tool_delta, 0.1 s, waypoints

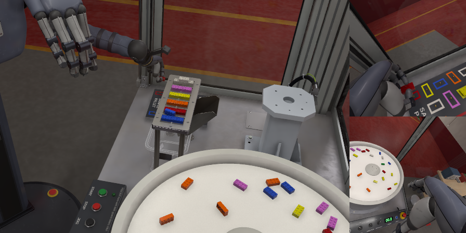R -153 339 588, 0 100 0, 68 0 -73, 96, tips 15 -12 123, 21 106 124, 4 106 125, -13 107 122, -28 104 102. L -1 916 1387, 31 95 -5, -17 1 -98, 4, tips 18 -32 107, 18 -59 108, 6 -45 63, -10 -43 56, -22 -42 51. Base. Camera 1721, 4 62 78, 100 -6 0

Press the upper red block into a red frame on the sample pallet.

R501500500 L489499525501500497496t500492496i501510495m500500500r500500500l501500500 B500500500
